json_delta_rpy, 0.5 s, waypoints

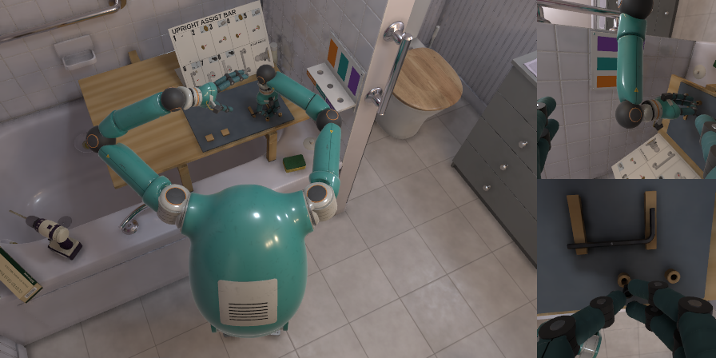R 618 -88 860, 3 -6 -100, 39 -92 7, 0, tips 0 -9 146, 12 10 147, -12 6 146. L 441 33 1182, 47 -79 -39, -20 34 -92, 126, tips 0 75 146, 12 -74 147, -12 -74 146. Base. Camera -609 -24 2329, 52 -3 -85, -3 -100 2

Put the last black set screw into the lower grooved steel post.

{"right": {"position": {"x": -6.2, "y": 5.4, "z": 21.5}, "rotation": {"roll": 1.6, "pitch": 0.0, "yaw": 1.0}, "thumb": {"thumb_x": 0.0, "thumb_y": 2.9, "thumb_z": -1.0}, "index": {"index_x": 0.0, "index_y": -4.0, "index_z": -1.5}, "middle": {"middle_x": 0.0, "middle_y": 0.1, "middle_z": -0.7}}, "left": {"position": {"x": -10.7, "y": -8.3, "z": -0.2}, "rotation": {"roll": 1.1, "pitch": -0.1, "yaw": 0.0}, "grip": 0.91, "thumb": {"thumb_x": 0.0, "thumb_y": -12.0, "thumb_z": 0.0}, "index": {"index_x": 0.0, "index_y": 12.0, "index_z": 0.0}, "middle": {"middle_x": 0.0, "middle_y": 12.0, "middle_z": 0.0}}, "base": {"forward": 0.1, "left": 0.0, "turn_left": 0.0}}
